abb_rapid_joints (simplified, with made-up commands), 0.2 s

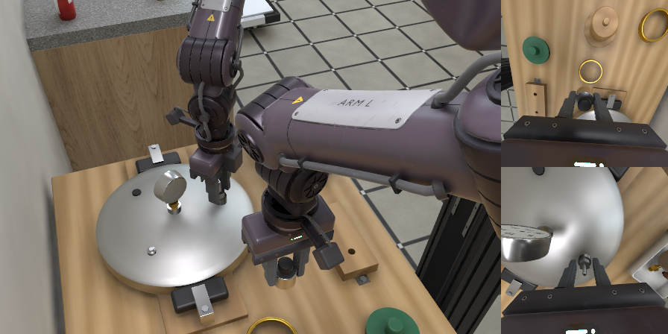R joints 77 4 -125 72 -52 -2 -167, 445 -19 85, -1 0 -100, -52 -85 0, 31. L joints 90 55 -125 117 -58 -15 -105, 358 235 182, 0 0 -100, 96 29 0, 33. Torso joints 946. Base. Camera 437 628 779, -6 -71 -70, -100 8 0
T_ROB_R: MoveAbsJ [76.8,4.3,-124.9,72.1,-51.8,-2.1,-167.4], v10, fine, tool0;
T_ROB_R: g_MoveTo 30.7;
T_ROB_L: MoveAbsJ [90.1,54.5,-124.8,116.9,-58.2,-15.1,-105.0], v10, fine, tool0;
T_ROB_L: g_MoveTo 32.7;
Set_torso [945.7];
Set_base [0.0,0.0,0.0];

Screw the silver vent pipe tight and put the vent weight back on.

T_ROB_R: MoveAbsJ [76.8,4.3,-124.9,72.1,-51.9,-2.1,-167.5], v10, fine, tool0;
T_ROB_R: g_MoveTo 0.0;
T_ROB_L: MoveAbsJ [90.1,54.6,-124.8,117.0,-58.3,-15.1,-105.0], v10, fine, tool0;
T_ROB_L: g_MoveTo 0.0;
